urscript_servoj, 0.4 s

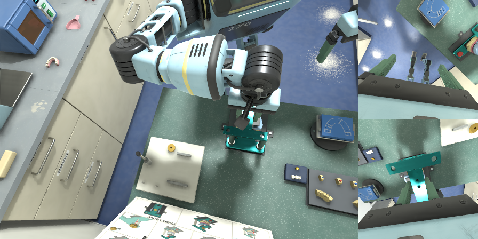R joints 143 37 -93 97 110 -98 89, 502 -178 163, 0 0 -100, -46 -89 0, 33. L joints 145 31 -83 106 -62 102 -101, 420 112 213, 0 0 -100, 0 -100 0, 110. Torso joints 376. Base. Camera 725 -340 733, -43 -4 -90, 24 96 -15
servoj([2.4891, 0.6461, -1.6314, 1.6965, 1.9149, -1.7162, 1.5476]) # right
rq_move(177) # right
servoj([2.5388, 0.5437, -1.4560, 1.8487, -1.0879, 1.7859, -1.7589]) # left
rq_move(0) # left
set_torso([0.376])
set_base([0.000, 0.000, 0.0000])

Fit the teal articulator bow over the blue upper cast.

servoj([2.4677, 0.6098, -1.6272, 1.7177, 1.9085, -1.6879, 1.6004]) # right
rq_move(196) # right
servoj([2.5390, 0.5452, -1.4554, 1.8500, -1.0878, 1.7854, -1.7587]) # left
